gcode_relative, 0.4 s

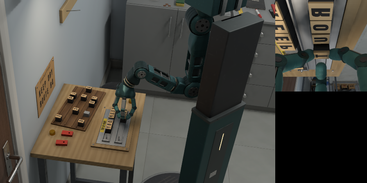R 187 288 59, -32 30 -90, -92 -31 22, 19, tips 0 -20 152, 19 11 152, -10 6 148. Base. Camera -946 1174 1239, 62 -53 -58, -61 -79 7

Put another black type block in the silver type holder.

G91 G1 X3.7 Y-3.3 Z-10.0 A0.0 B0.0 C-0.5 S4.8
M100 (thumb) 0.0 -6.2 2.1
M100 (index) 6.6 3.8 3.2
